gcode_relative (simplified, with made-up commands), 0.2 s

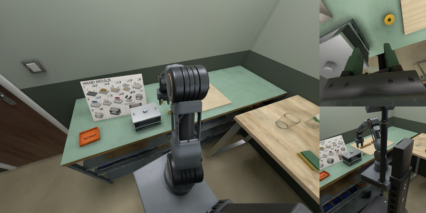R 466 -148 154, -1 0 -100, -38 -93 0, 46. Base. Head -28 48. Camera 9 129 696, 59 -31 -74, -47 -88 0

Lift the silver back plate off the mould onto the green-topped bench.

G91 G1 X3.4 Y45.1 Z15.1 A-0.2 B-0.2 C4.0 S45.9
